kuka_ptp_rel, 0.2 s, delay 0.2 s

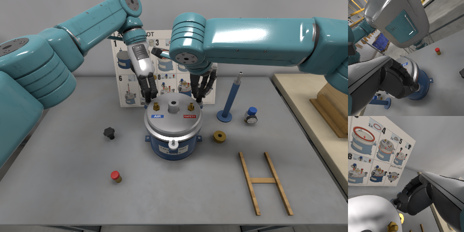R joints 108 16 -95 95 63 -104 116, 558 -83 949, 0 0 -100, 76 -65 0, 27, tips 15 24 124, 21 67 125, 4 66 125. L joints 101 2 -80 29 114 -113 -116, 555 89 948, 0 0 -100, 87 50 0, 27, tips 14 -26 124, 21 -67 125, 4 -69 125. Torso joints 229. Base. Head 0 50. Camera 178 1 1278, 64 0 -77, 0 -100 0

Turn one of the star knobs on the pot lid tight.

R: GRIP(11.7)
R: SET_thumb({thumb_x 0.4, thumb_y 1.6, thumb_z -1.0})
L: PTP_REL {A1 -0.01, A2 0.84, A3 0.11, A4 1.27, A5 0.05, A6 -0.08, A7 0.59}
L: GRIP(11.6)
